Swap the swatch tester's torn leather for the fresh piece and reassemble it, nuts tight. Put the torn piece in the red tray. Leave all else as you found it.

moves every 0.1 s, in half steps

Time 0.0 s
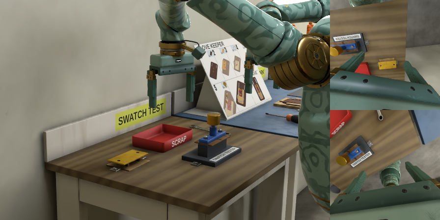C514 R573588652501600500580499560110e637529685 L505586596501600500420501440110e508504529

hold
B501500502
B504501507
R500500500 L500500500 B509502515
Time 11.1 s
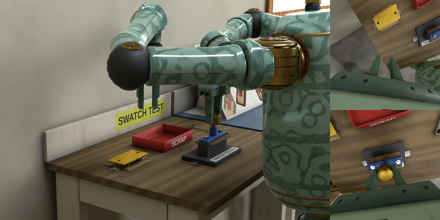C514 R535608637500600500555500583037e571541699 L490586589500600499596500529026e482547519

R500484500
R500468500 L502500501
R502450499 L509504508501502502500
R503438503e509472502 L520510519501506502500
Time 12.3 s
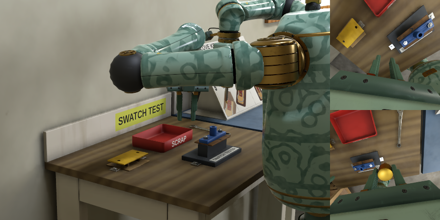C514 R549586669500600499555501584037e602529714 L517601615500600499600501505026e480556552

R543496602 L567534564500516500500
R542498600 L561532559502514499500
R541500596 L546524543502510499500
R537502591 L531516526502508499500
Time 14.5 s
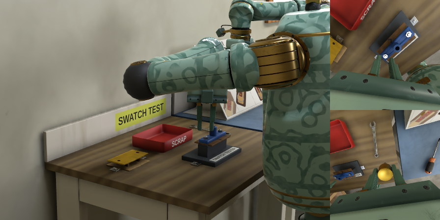C514 R560587698500600500555500583037e630533718 L530612626500600500600500494023e486565569

L503532497
L501524498
hold
hold
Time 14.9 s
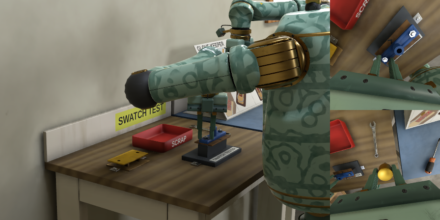C514 R560587698500600500555500583037e630533718 L530617626500600500600500493023e487569568

L502500499
hold
L500500500500500500477
L500498500
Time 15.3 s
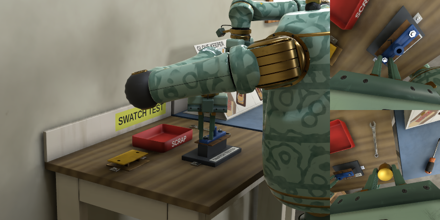C514 R560587698500600500555500583037e630533718 L530617626500600500600500493012e487569568

hold
hold
L500498500500498500500
L500498500500490500500
L500498500500476500500
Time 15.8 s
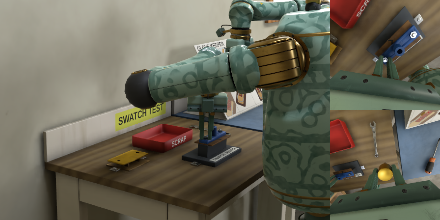C514 R560587698500600500555500583037e630533718 L530617626500600500600500498012e487569568

L500498500500448500500
L500496500500422500500e495478504
L500496500501402502500
L500496500501392502500
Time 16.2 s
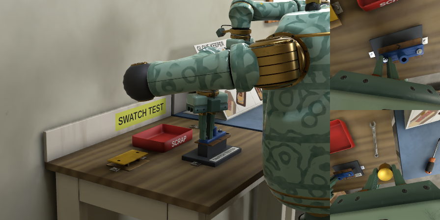C514 R560587698500600500555500583037e630533718 L531617626500600499584500554012e486565569

L500496500502390501500
L500496500502386501500e494466502
L498496501500388500500
L498496501500388500500
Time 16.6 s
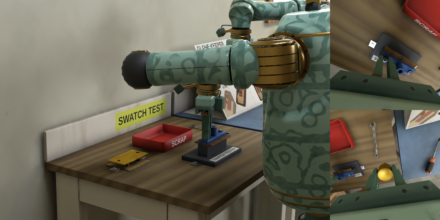C514 R561587698500600500555500583037e630533718 L531617626501600499518500598012e485558570

L498496499501388502500
L498496499501388502500e499466504
L498496499501388502500
L499496498501388502500
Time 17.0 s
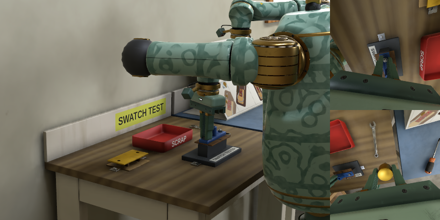C514 R561587698500600500555500583037e630533718 L531617627500600499440501580012e485551571

L499496496501388502500
L499496496500388500500
L499496496500388500500e504468505
L501496496500388500500
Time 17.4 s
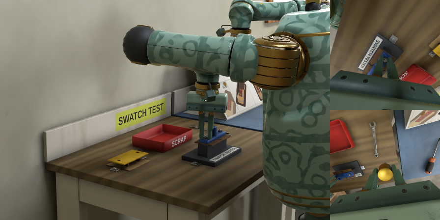C514 R561587698500600500555500583037e630533718 L530617627500600500401500511012e486543572

L501496496500388500500
L501496496500388500500
L503496495500386500500
L503496497500388500500e508466506
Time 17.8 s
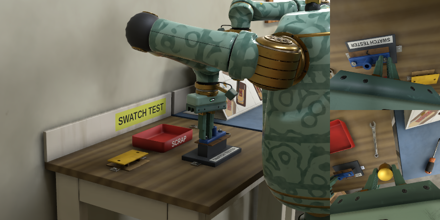C514 R560587698500600500555500583037e630533718 L530617627500600499424500435012e488536574

L503496497500388500500
L505496496500392500500
L505496496500408500500
L506496498500430500500
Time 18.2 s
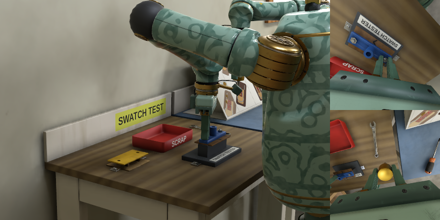C514 R560587698500600500555500583037e630533718 L530617626500600499485499401012e490529576

L506496498502460499500
hold
hold
hold
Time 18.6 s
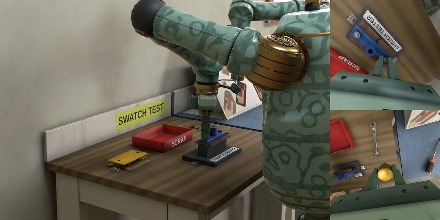C514 R560587698500600500555500583037e630533718 L530617626500600500498500400012e491527576

L504496499500510500510
L504496499500526500509
L501496498500554500500
L499500498500582500500e486530489
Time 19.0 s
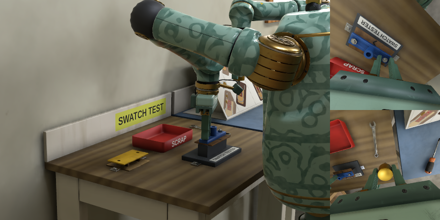C514 R561587698500600500555500583037e630533718 L530617626500600500471500404021e490529576

L499500498500600500500
L501500498498610501500
L502500499498614501500
L502500499500614500500e488538489
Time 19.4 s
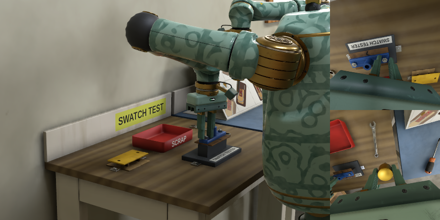C514 R561587698500600500555500583037e630533718 L530617626500600499411500454021e487536574

L500500500500614500500
L499500498501612502500
L501500498499614502500e494538493
L502498499498614501500
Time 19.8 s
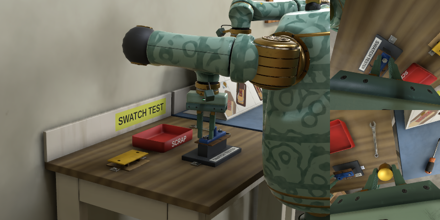C514 R560587698500600500555500583037e630533718 L530617626500600500406500535021e486544572

L500498500498612501500
L499500498500614500500
L501500498500614500500
L500500500500614500500
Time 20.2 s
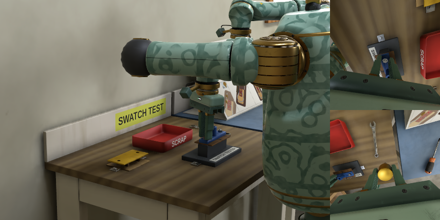C514 R560587698500600500555500583037e630533718 L530617626500600500463500593021e485551570

L500500500498614501500e501538496
L501500498498612501500
L501500498500614500500
L499500498500614500500
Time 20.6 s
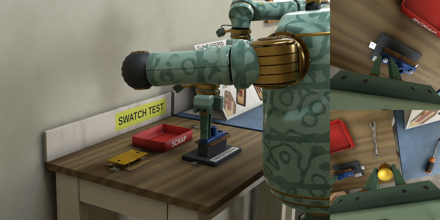C514 R560587698500600500555500583037e630533718 L530617626500600499543500590021e485558570

L500500500500614500500
L502498499500614500500e505538496
L501498498500612500500
L501500498500614500500
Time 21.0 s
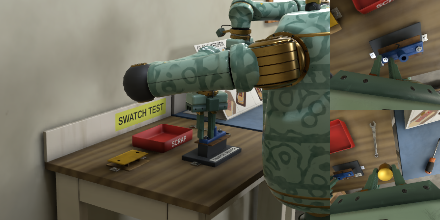C514 R560587698500600500555500583037e630533718 L530617626500600499596500529021e486565569

L500500500500614500500
L502500499500610500500e510538499
L500500500500594500500
L499500498500572500500
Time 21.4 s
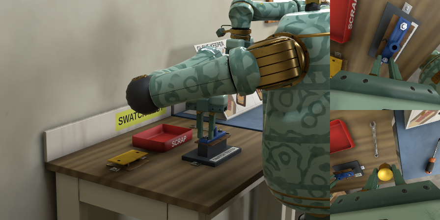C514 R560587698500600500555500583037e630533718 L530617626500600500591499458021e488572568

L500498500501540502500
L502500499500514500500
L502500499
hold
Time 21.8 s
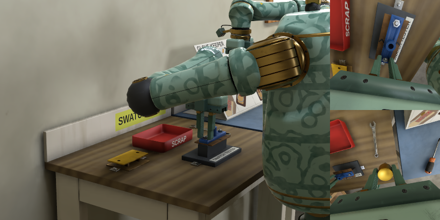C514 R560587698500600500555500583037e630533718 L530617626500600500585499447021e488574568

hold
hold
L501498498
hold
L501498498
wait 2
L502500499500490500479
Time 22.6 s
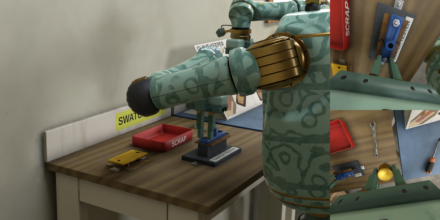C514 R560587698500600500555500583037e630533718 L530617626500600500586500448018e488573568

L502500499501476502500
L502498499500448500500
L502498499500422500500e494478502
L502498499500400500500
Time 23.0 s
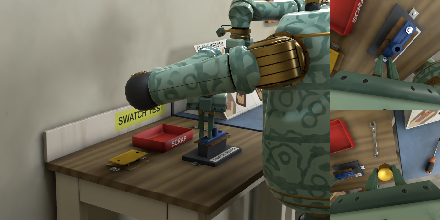C514 R560587698500600500555500583037e630533718 L530617626500600500599500490012e487570568

L500498500500390500500
L500498500501388502500
L500498500501386502500e492466502
L498498501501386502500
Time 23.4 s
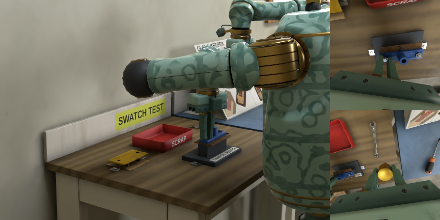C514 R561587698500600500555500583037e630533718 L531617626500600499575500566012e486563569

L498498499501386502500
L498498499502386501500
L498498499501386502500e497468503
L497498497501386502500
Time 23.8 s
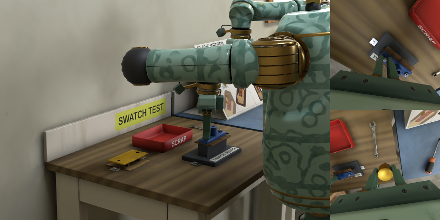C514 R561587698500600500555500583037e630533718 L531617626500600500502500600012e485556570

L497498497501386502500
L497498497500386500500
L496498495500386500500
L496498495500386500500e504468507
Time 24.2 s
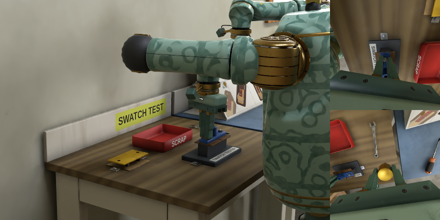C514 R561587698500600500555500583037e630533718 L531617627501600500428500569012e485548571

L496498495498386501500
L498498494498386501500
L498498494500386500500
L500498494500386500500
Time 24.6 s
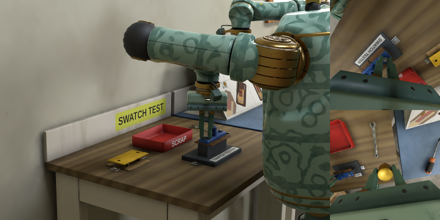C514 R560587698500600500555500583037e630533718 L530617627500600500400500492012e486541573

L500498494500388500500e506468505
L502498493500386500500
L502498493500386500500
L502498493499386498500
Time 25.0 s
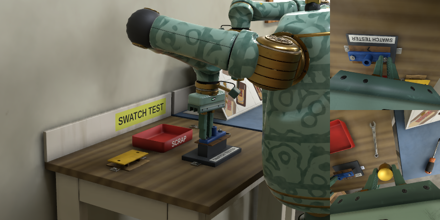C514 R560587698500600500555500583037e630533718 L530617627499600500438500422012e488534574

L505496494499390498500
L505496494499406498500
L505498496499430498500
L505498496500460500500
